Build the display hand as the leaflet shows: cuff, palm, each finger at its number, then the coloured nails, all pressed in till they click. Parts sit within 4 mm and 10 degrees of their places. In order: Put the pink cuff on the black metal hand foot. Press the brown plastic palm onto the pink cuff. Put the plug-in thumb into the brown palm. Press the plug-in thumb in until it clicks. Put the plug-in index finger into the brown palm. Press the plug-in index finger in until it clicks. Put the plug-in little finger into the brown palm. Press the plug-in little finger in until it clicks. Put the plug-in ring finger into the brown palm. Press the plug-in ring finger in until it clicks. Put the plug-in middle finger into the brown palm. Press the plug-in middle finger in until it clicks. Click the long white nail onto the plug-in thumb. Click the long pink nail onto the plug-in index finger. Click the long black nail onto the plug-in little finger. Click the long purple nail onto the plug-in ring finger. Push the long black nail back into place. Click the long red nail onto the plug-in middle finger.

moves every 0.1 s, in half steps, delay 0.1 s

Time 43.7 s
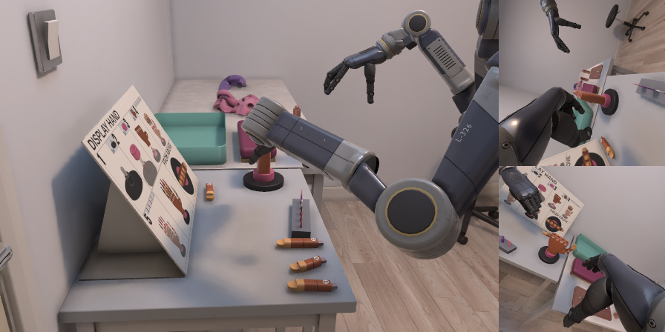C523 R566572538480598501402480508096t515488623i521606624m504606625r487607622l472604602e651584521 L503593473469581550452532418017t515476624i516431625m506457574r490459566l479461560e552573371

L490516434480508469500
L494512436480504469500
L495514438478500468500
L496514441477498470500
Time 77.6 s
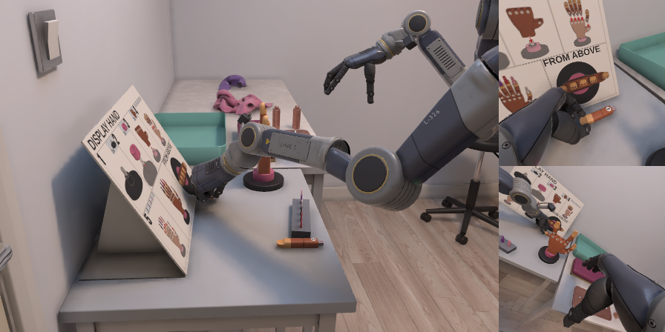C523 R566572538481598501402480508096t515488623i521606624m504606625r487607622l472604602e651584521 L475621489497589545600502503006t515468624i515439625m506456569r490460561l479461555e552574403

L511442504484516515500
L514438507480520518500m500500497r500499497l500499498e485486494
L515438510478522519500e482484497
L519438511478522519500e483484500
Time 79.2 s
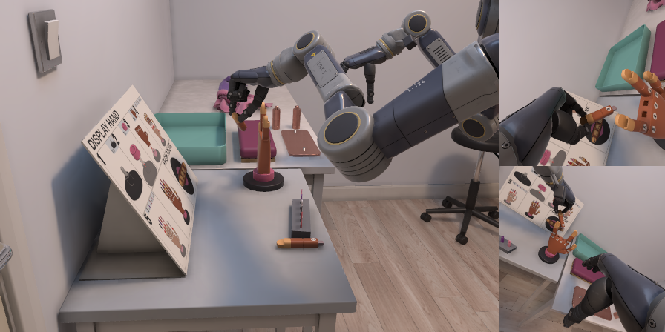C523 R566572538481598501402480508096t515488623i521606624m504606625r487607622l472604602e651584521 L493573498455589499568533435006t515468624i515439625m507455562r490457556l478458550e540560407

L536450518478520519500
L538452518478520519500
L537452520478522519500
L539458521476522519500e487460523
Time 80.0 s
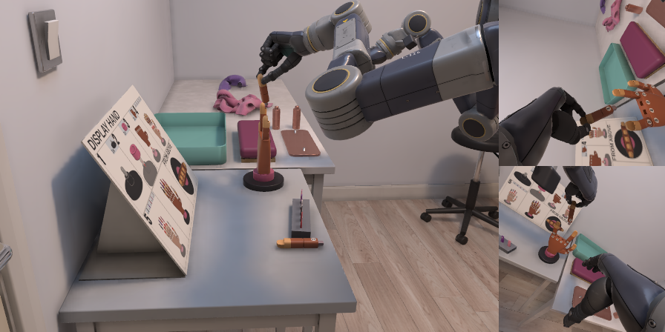C523 R566572538480598501402480508096t515488623i521606624m504606625r487607622l472604602e651584521 L509554509427567490531520407006t515468624i515439625m507455562r490457556l478458550e535546418

L515548512478522519500
L504558506478520519500
L498558499480520518500e498510482
L497548497484516513500
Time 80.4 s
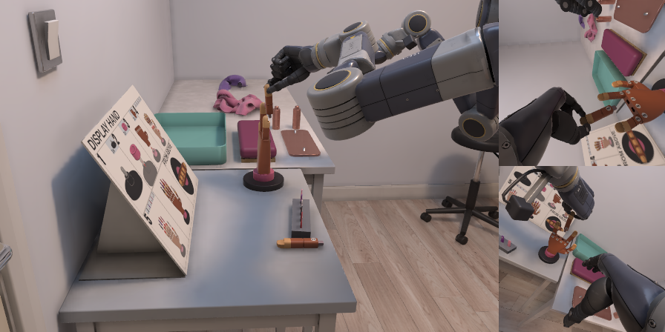C523 R566572538481598501402480508096t515488623i521606624m504606625r487607622l472604602e651584521 L511565512416553492514507401006t515468624i515439625m507455562r490457556l478458550e536548416

L497532497490512509500
L499516497493506506500
hold
hold
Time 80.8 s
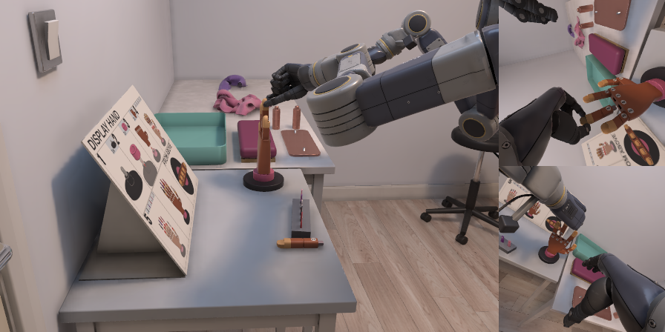C523 R566572538481598501402480508096t515488623i521606624m504606625r487607622l472604602e651584521 L511571512412547495506500400006t515468624i515439625m507455562r490457556l478458550e536549414

L501498498
hold
L501500496
L501502496503498499500
L500506496
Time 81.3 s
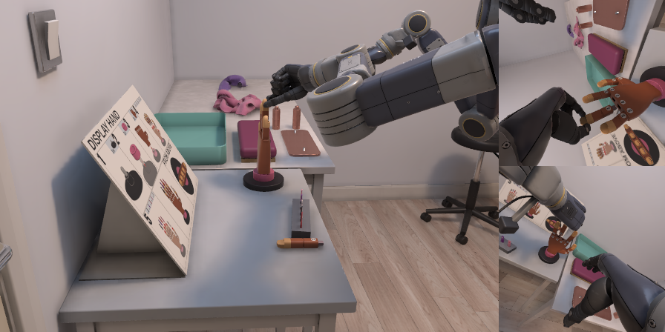C523 R566572538481598501402480508096t515488623i521606624m504606625r487607622l472604602e651584521 L510571512412548494507500400006t515468624i515439625m507455562r490457556l478458550e536550414

L501508496
L501510496
L501510496
L501508496
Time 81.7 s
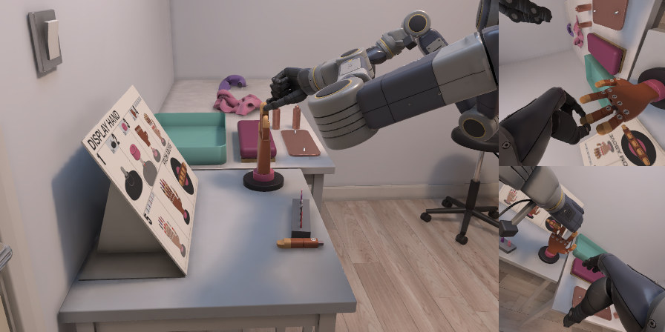C523 R566572538481598501402480508096t515488623i521606624m504606625r487607622l472604602e651584521 L510574512412548494507501400006t515468624i515439625m507455562r490457556l478458550e536551414

L501506498
hold
hold
L503498497
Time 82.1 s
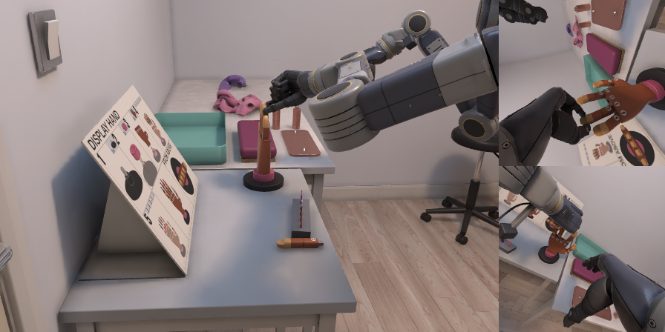C523 R566572538481598501402480508096t515488623i521606624m504606625r487607622l472604602e651584521 L510575512412548494507501400006t515468624i515439625m507455562r490457556l478458550e537551414

hold
hold
Lt500495499i501505499
L501496498t499500500i500501500
Lt500502500i500499500
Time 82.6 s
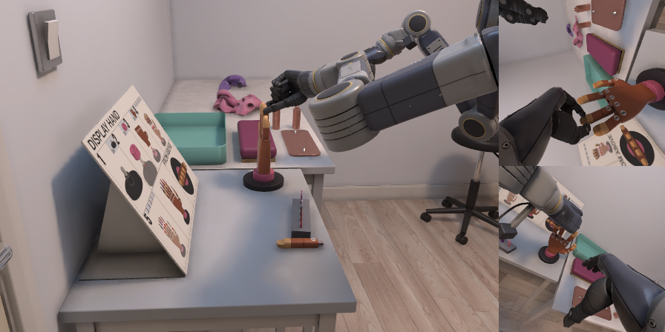C523 R566572538481598501402480508096t515488623i521606624m504606625r487607622l472604602e651584521 L510575512412548494507501400007t515469624i516439625m507455562r490457556l478458550e537551414

L501494496t500503500i499498500
L501488496i500498500
L501480496
L502478490i500498500m500500502r500501502l500501501
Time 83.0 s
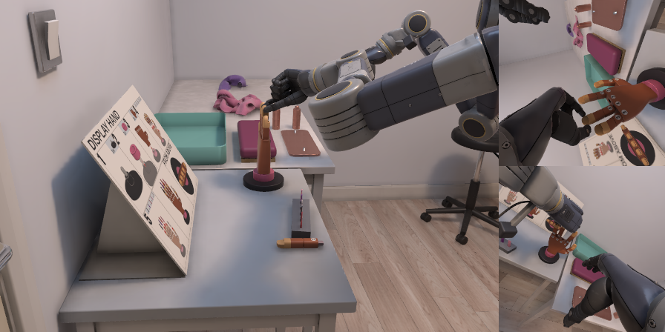C523 R566572538481598501402480508096t515488623i521606624m504606625r487607622l472604602e651584521 L510573512412548494507501400011t515472624i515437626m507455562r490457556l478458550e536550414

L500482483m500501507r500502506l501502505
L498492476m500501505r500502504l500502504
L497502473i500499500m500501507r500503504l501502506
L500512483m499499504r500502504e496502488
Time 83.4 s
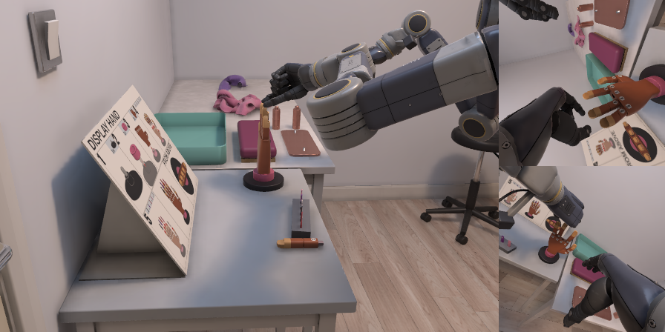C523 R566572538480598501402480508096t515488623i521606624m504606625r487607622l472604602e651584521 L510570508412548494507501400011t515472624i515435626m507456568r490459560l478460554e535551410

L500518494l501500504
L503520499m500500502l500500502
L503526497m500500502r500500502
L501532496l500500501
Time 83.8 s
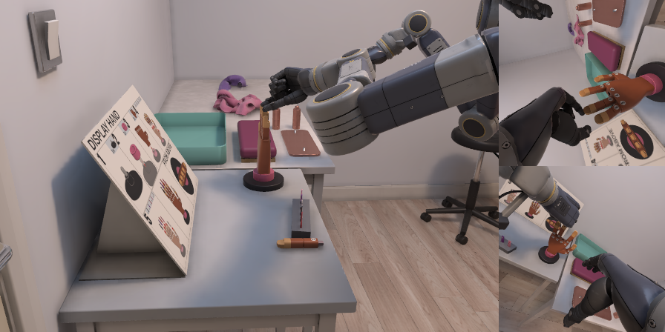C523 R566572538480598501402480508096t515488623i521606624m504606625r487607622l472604602e651584521 L510572507412547495507502400012t515472624i515434626m506455571r490461564l479461559e535551409

L501528498m500500502r500499501
Li501504499r500499501
L506504496i501506499m500501501
Lt502500500
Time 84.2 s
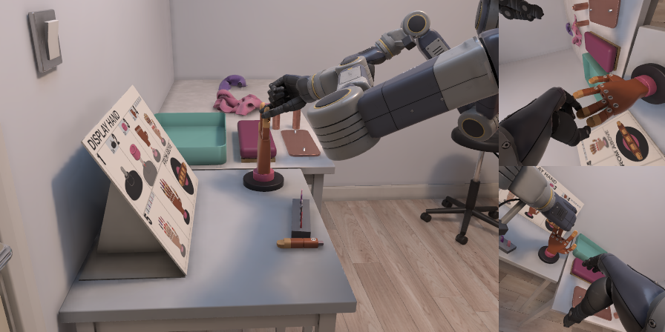C523 R566572538481598501402481508096t515488623i521606624m504606625r487607622l472604602e651584521 L509576507412547494507501400014t513472624i515430626m506456574r490460566l478461559e536553409

Li501507498
Lt503499500i501507498
Li501508498
L503504497
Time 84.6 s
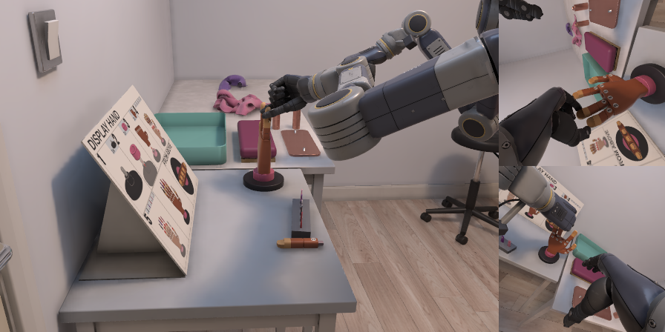C523 R566572538481598501402480508096t515488623i521606624m504606625r487607622l472604602e651584521 L510576507412547494507501400013t514473624i515432625m506456574r490460566l478461560e536553409

L503506497i501507499
L505508498t503498500i501507499
L505510498i502508499
Lt504498501
Lt505498500
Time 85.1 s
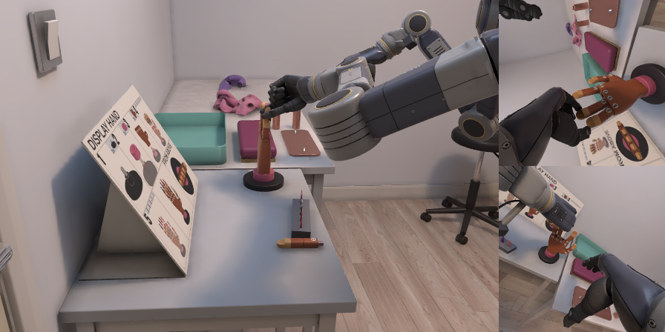C523 R566572538480598501402480508096t515488623i521606624m504606625r487607622l472604602e651584521 L509577507412547494507501400013t513473624i515433626m506457574r490460566l478461560e536553409

Li501509498
Lt506497500
Lt506497500
L506510496
Lt506496499
L504512495t507496499i502509498
L504514495
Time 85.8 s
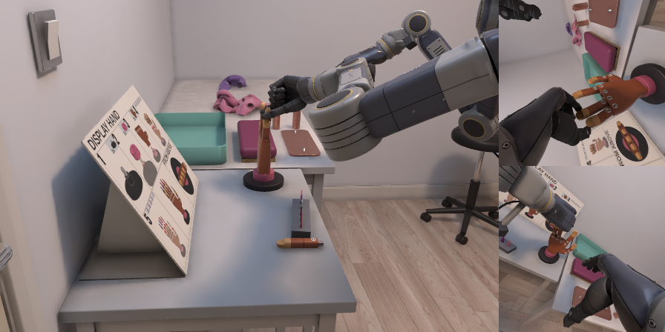C523 R566572538480598501402480508096t515488623i521606624m504606625r487607622l472604602e651584521 L509577507412547494507501400013t513473624i515433626m506457574r490460566l478461560e536553409

Li502510498
Lt508496500
hold
hold
L505510498t509495499
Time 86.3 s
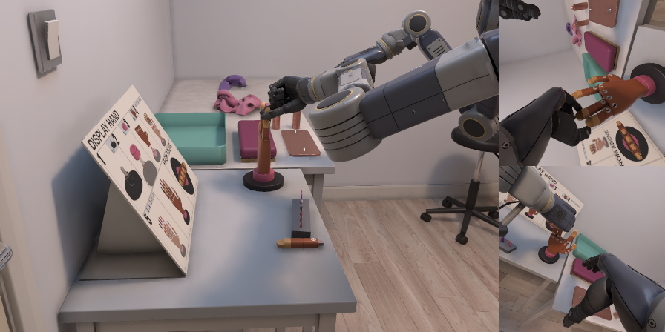C523 R566572538480598501402480508096t515488623i521606624m504606625r487607622l472604602e651584521 L509577507412547494507501400013t513473625i515434626m506457574r490460566l478461560e536554409

L503506497i502510497
L501502496
L501496496
L500490500
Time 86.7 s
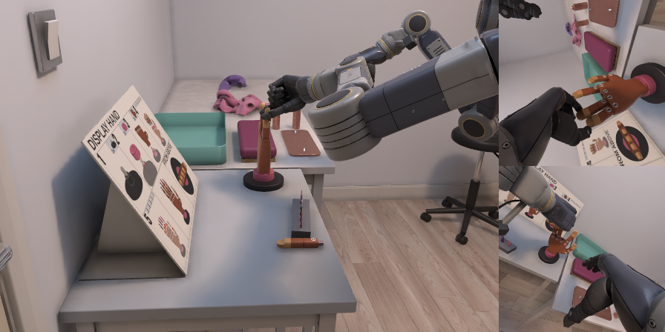C523 R566572538481598501402480508096t515488623i521606624m504606625r487607622l472604602e651584521 L509576507412547494507501400012t516473625i516435625m506457574r490460566l478461560e536553409

L499484502t507494499
L501480503t504494499i500508498
L504476501t501494499i500506499
L508476496t497499500i499503500
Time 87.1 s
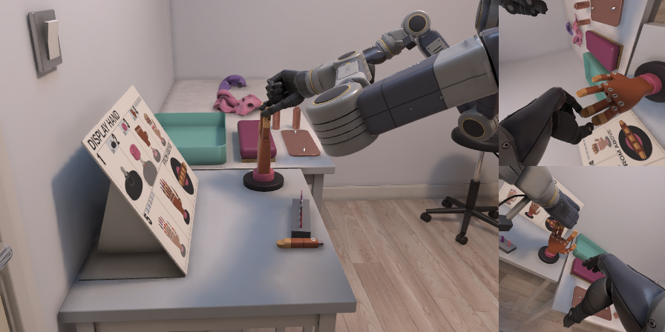C523 R566572538481598501402481508096t515488623i521606624m504606625r487607622l472604602e651584521 L508572508412548494507501400004t522468624i516441624m506457574r490460566l478461560e535551410

L511478493t494503500i500500501
L507484492t494504501i499496501
L502490494i499493501
L501494496
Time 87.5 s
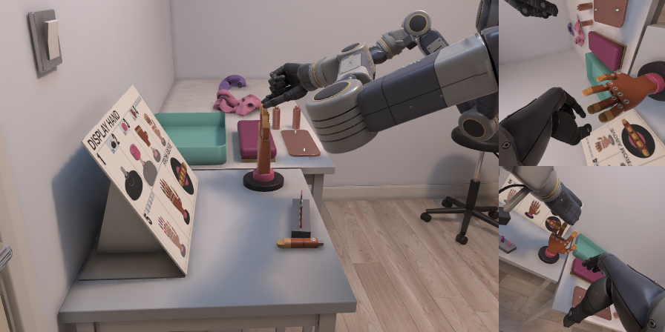C523 R566572538480598501402480508096t515488623i521606624m504606625r487607622l472604602e651584521 L510569507412548494507501400007t516471624i516440625m506456574r490460566l478461560e535550410

Lt499501500
hold
hold
L503502497i500499500
L505508498
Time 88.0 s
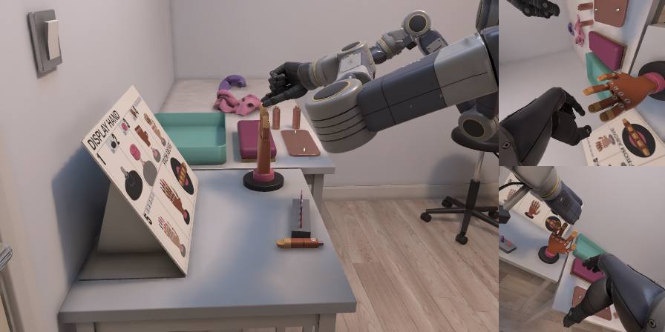C523 R566572538481598501402480508096t515488623i521606624m504606625r487607622l472604602e651584521 L510569507412548494507501400011t515472625i515435625m506456574r490460566l478461560e534550410

L504512500e501500503
L503514499e501500503
L503514497
L503516497
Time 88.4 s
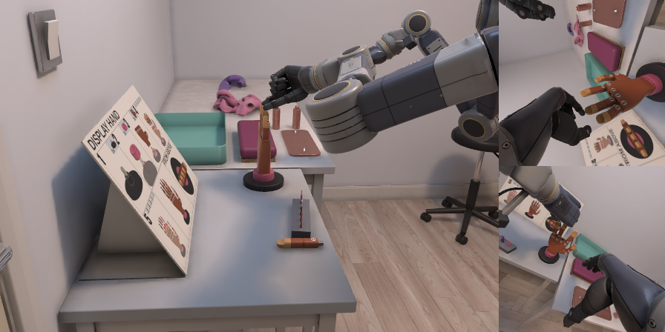C523 R566572538480598501402480508096t515488623i521606624m504606625r487607622l472604602e651584521 L510572507412547494507501400011t515472624i515435625m506456574r490460566l478461560e535551410

L503518497
L503522497
hold
Li500500501
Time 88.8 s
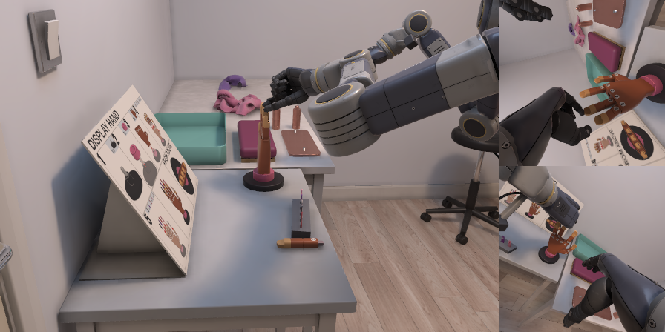C523 R567572537480598501402480508096t515488623i521606624m504606625r487607622l472604602e651584521 L511572507411546495507503400012t515472624i515434625m506456574r490460566l478461560e535552409

hold
hold
hold
L500522496
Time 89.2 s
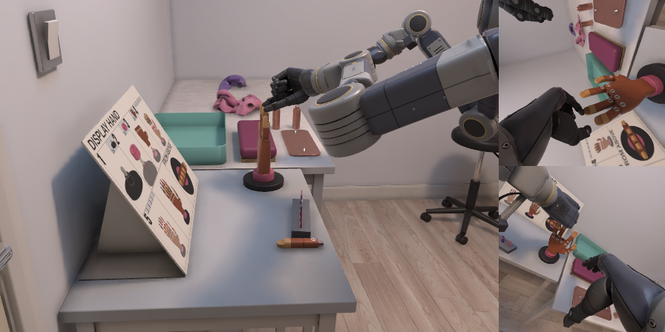C523 R566572537480598501402480508096t515488623i521606624m504606625r487607622l472604602e651584521 L511572507411546495507503400012t515472624i515433626m506456574r490460566l478461560e535552409

L500524496i501502500
L500528494
L502530494
L502532494i501503499
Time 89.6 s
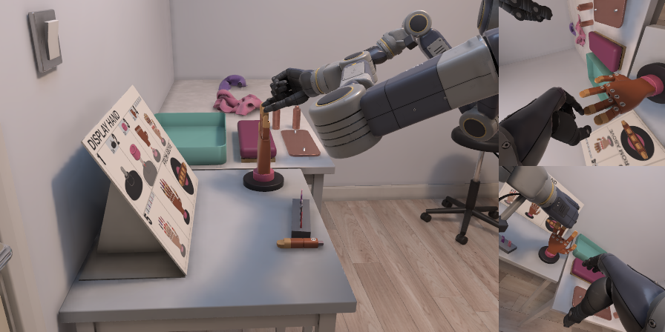C523 R567572537480598501402480508096t515488623i521606624m504606625r487607622l472604602e651584521 L511572507411546496507504400012t515472624i515433626m506456574r490460566l478461560e536553409

L500532496
hold
L501532496
Li501503500
hold
Lt500504500i501500500
L501526498i502500500
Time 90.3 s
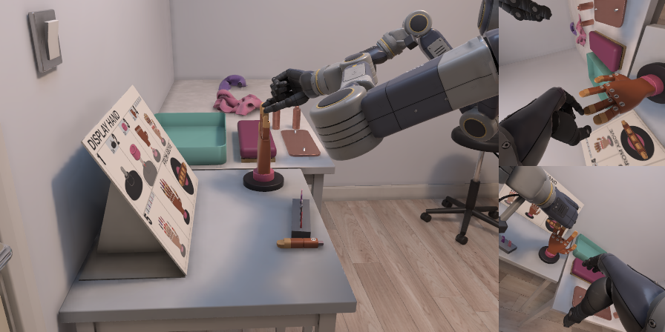C523 R567572537480598501402480508096t515488623i521606624m504606625r487607622l472604602e651584521 L511572507411545496507504400012t515472624i515433625m506456574r490460566l478461560e536553409

L501518498i502499500
L501504498
L502490494494500493500i502499500
L506480483496500488500
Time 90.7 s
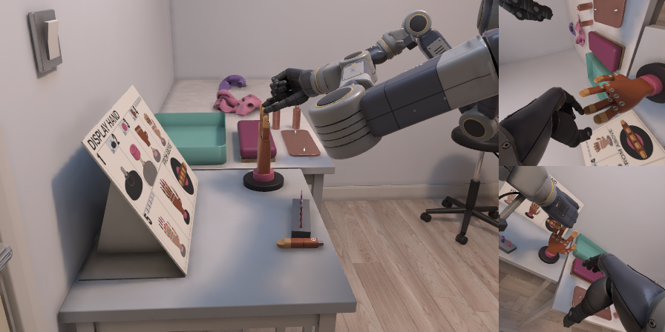C523 R566572538481598501402480508096t515488623i521606624m504606625r487607622l472604602e651584522 L510572507412547495507502400017t515476624i515432625m506456574r490460566l478461560e535552409

L511478466498500482500i501499500
L513490443502500473500i499499500e490498452
L511508430502500467500
L505520423501502464500
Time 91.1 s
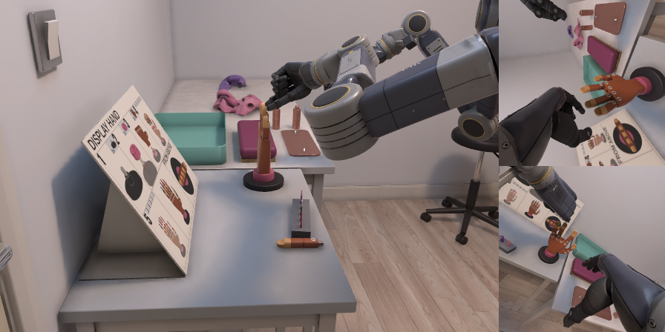C523 R566572538480598501402480508096t515488623i521606624m504606625r487607622l472604602e651584521 L512570500419559495507501400017t515476624i517431625m506456574r490460566l478461560e533551403

L503528424501502462500i499500500
L502532426503500463500
L502534426501500462500
L499536427501502462500e523516427
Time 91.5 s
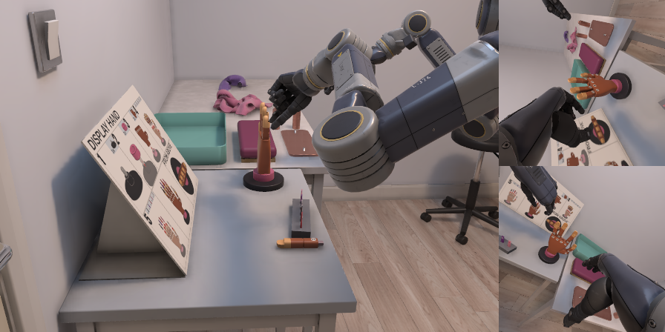C523 R566572538480598501402480508096t515488623i521606624m504606625r487607622l472604602e651584521 L514577482441581497506500400017t515476624i515431625m506456574r490460566l478461560e537558382

L499538429501502462500e526514431
L499542429501500462500e531518439
L498544431501500462500e533520446
L497544433501500462500e533518452
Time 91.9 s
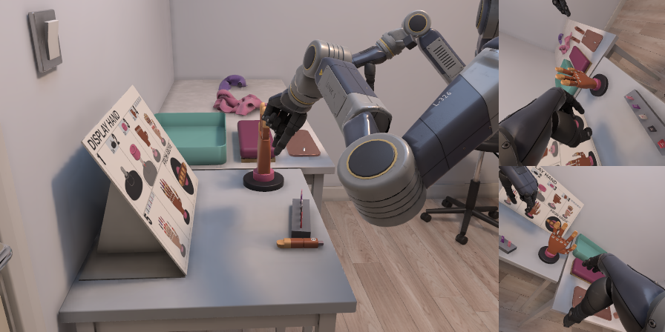C523 R566572538480598501402480508096t515488623i521606624m504606625r487607622l472604602e651584521 L514587466466594498504499400017t515476624i515431625m506456574r490460566l478461560e544562368

L499546435501502462500
L499550435501502462500
L498552437503500463500
L498554442503502465500
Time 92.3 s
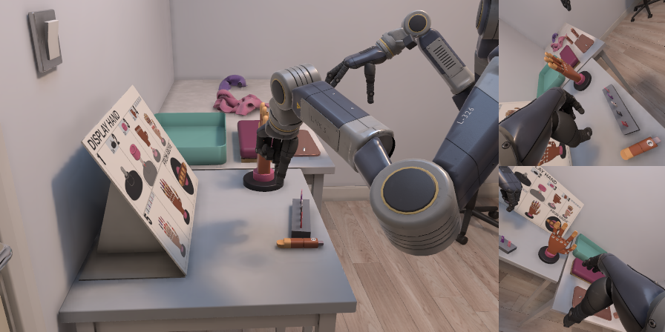C523 R566572538481598501402480508096t515488623i521606624m504606625r487607622l472604602e651584521 L514596454491600499503499400017t515476624i515431625m506456574r490460566l478461560e549565361

L499556444501502464500
L500558449501502464500
L500554455501500468500
L499540470500500477500
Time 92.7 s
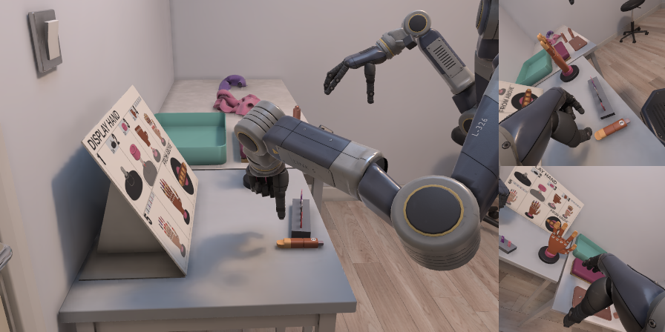C523 R566572538481598501402480508096t515488623i521606624m504606625r487607622l472604602e651584521 L515609442519598501502500400017t515476624i515431625m506456574r490460566l478461560e554569359

L501526481501500485500e492496504
L503512493500500494500e494494500
L501502496e497498501
hold
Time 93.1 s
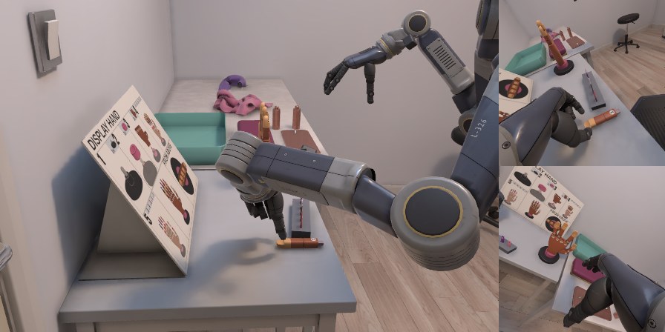C523 R566572537481598501402480508096t515488623i521606624m504606625r487607622l472604602e651584521 L515615437531595501502501400017t515476624i515431625m506456574r490460566l478461560e554569360

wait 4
L502500501
hold
hold
hold
L502506501500502500500
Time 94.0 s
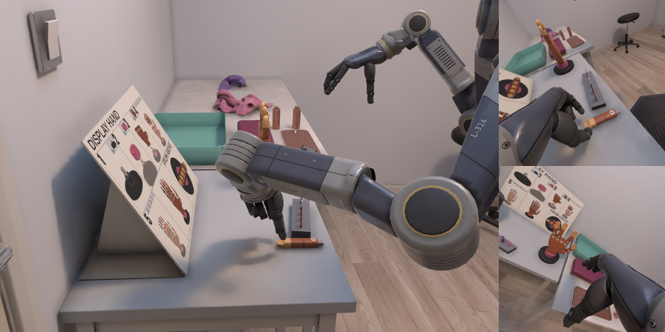C523 R566572538481598501402480508096t515488623i521606624m504606625r487607622l472604602e651584521 L515615437531595501502500400017t515476624i515431625m506456574r490460566l478461560e554569360

L502514501
L502520501
L503524499
L503524499
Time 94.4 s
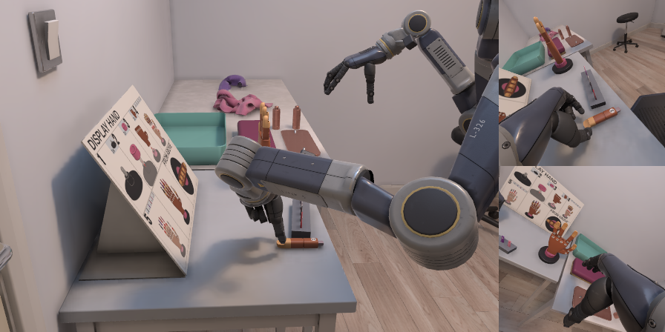C523 R566572538481598501402481508096t515488623i521606624m504606625r487607622l472604602e651584521 L515619437531595501501500400017t515476624i515431625m506456574r490460566l478461560e554570361

L502518501
L500512500
L501508498
L503504499
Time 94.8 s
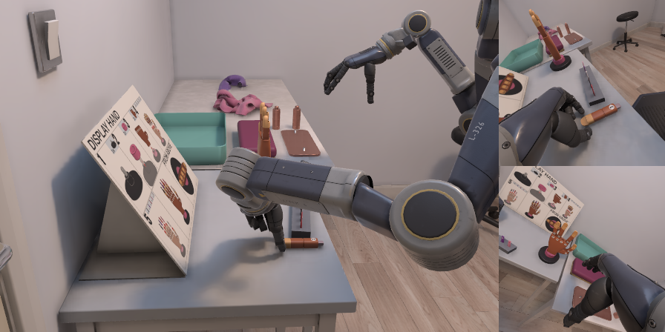C523 R566572538481598501402480508096t515488623i521606624m504606625r487607622l472604602e651584521 L515623438531595501501500400017t515476624i515431625m506456574r490460566l478461560e555571362

hold
hold
hold
Lt500495500i500504500
hold
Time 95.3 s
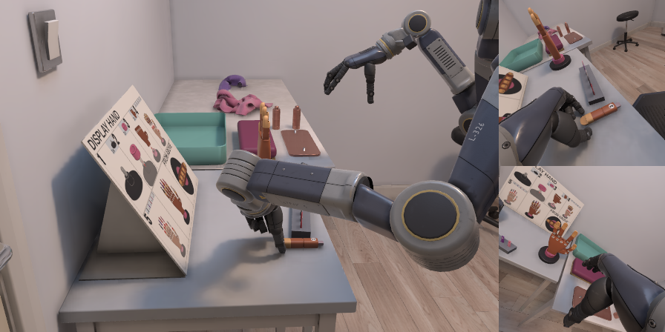C523 R566572538481598501402480508096t515488623i521606624m504606625r487607622l472604602e651584521 L515623438531595501501500400016t515475624i515431625m506457574r490460566l478461560e555571362

Lt500495500i500504500
Lt500495500i500504500
Lt500496500i500504500
Lt500496500i500505500
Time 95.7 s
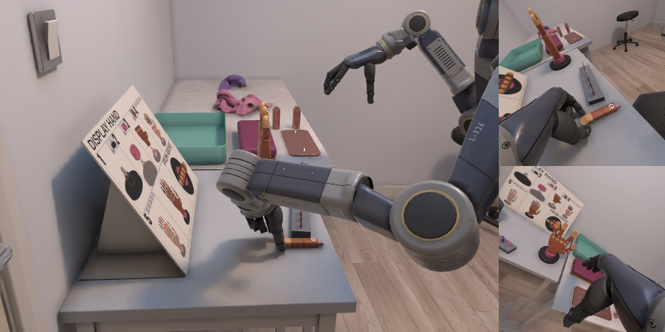C523 R566572538481598501402480508096t515488623i521606624m504606625r487607622l472604602e651584521 L515623438531595501501500400008t515470624i515436625m506457574r490460566l478461560e555571362

Lt500495500i500505500
Lt500497499i500503499
Lt501492497i501507497m500500498r500500498l501500498
Lt501489496i502511496m500500497r500500497
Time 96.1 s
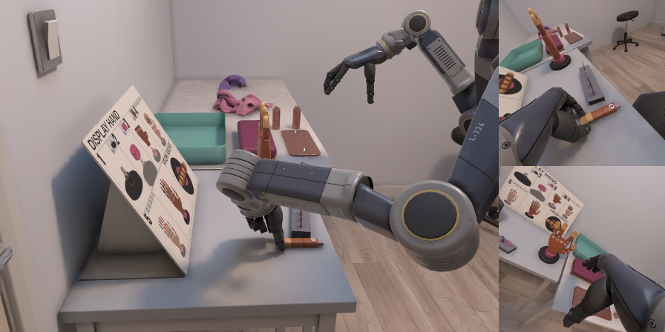C523 R566572538481598501402480508096t515488623i521606624m504606625r487607622l472604602e651584521 L515623438531595501501500400006t515468625i515438625m506456574r490460566l479461559e555571362

L501498498l501500497
L501494498t501489497m500500497r500500497
L502480501499500504500m500500497r500500497l501500497
L503464503498500510500m500500497
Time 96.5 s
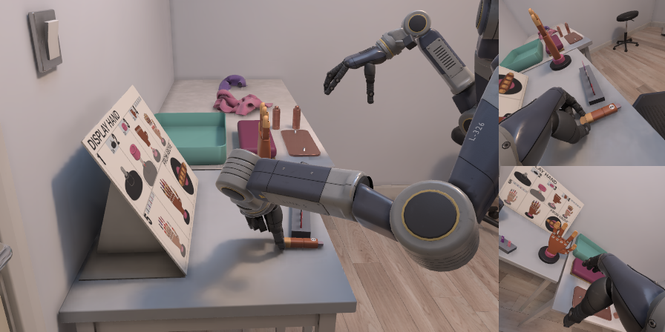C523 R566572538481598501402481508096t515488623i521606624m504606625r487607622l472604602e651584521 L515621438530595500501500400005t515467624i516438625m506456570r490460562l479461556e555571362

L505450508500500517500m500500497r500500497l500500498e503492480
L509436516499500525500m500500497l500500498e504490478
L511430528499498532500e500490483
L513432539498498533500m500500497r500499498l500499498
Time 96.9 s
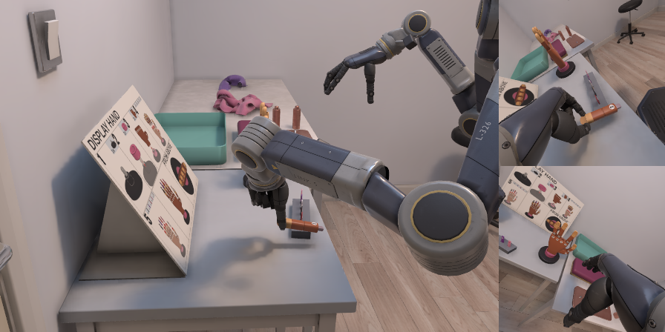C523 R566572537481598501402481508096t515488623i521606624m504606625r487607622l472604602e651584521 L516609441512599500502500400005t515467624i516438625m507456566r490460559l479461553e556569357

L514436548497500535500
L516440555499500536500
L516448559500500534500m500499498r499499499l500499499
L515452563497500535500
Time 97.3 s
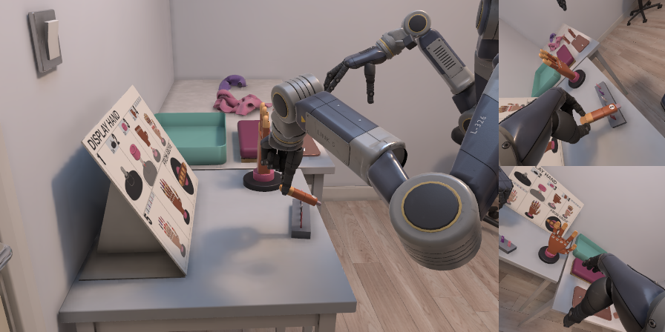C523 R566572538481598501402481508096t515488623i521606624m504606625r487607622l472604602e651584521 L518596453485599499502499400005t515467624i516438625m507456564r490459557l479460552e552567360

L514456565497498535500
L515460568499498536500r500499499l500499499
L515464570499500536500
L514466571499500536500e463480565
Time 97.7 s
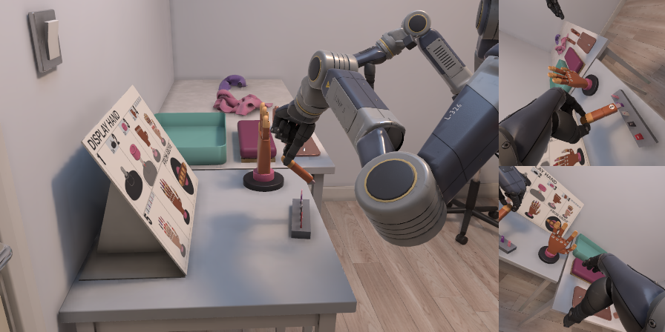C523 R566572538481598501402481508096t515488623i521606624m504606625r487607622l472604602e651584521 L519586468459591497504499400005t515467624i516438625m507455563r490458556l478458551e543564371

L511468573499500536500
L511470573499500536500
L509472574499500536500
L507474573499498536500
